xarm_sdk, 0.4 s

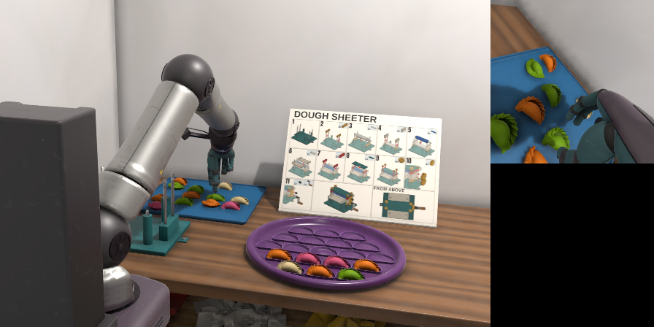R 724 -22 52, -1 0 -100, 95 31 0, 40, tips 15 19 124, 24 74 126, 6 75 126, -10 40 66, -21 39 59. Base. Camera -701 -413 547, 94 20 -28, 22 -98 3
arm.set_servo_cartesian([723.5, -21.7, 52.3, -179.7, -0.1, 108.3])
arm.set_gripper_position(358)
arm.move_thumb(14.7, 19.2, 124.4)
arm.move_index(23.7, 74.3, 125.7)
arm.move_middle(5.9, 74.9, 125.8)
arm.move_ring(-10.1, 39.9, 65.8)
arm.move_little(-21.3, 39.2, 59.3)
base.move(0.0, 0.0, 0.0)

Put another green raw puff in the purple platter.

arm.set_servo_cartesian([724.2, -23.4, 52.4, -179.7, -0.1, 108.3])
arm.set_gripper_position(361)
arm.move_thumb(14.4, 19.0, 124.5)
arm.move_index(23.6, 73.7, 125.7)
arm.move_middle(5.9, 75.3, 125.8)
arm.move_ring(-10.2, 40.0, 65.8)
arm.move_little(-21.0, 39.1, 59.3)
base.move(-0.1, -0.2, 0.0)
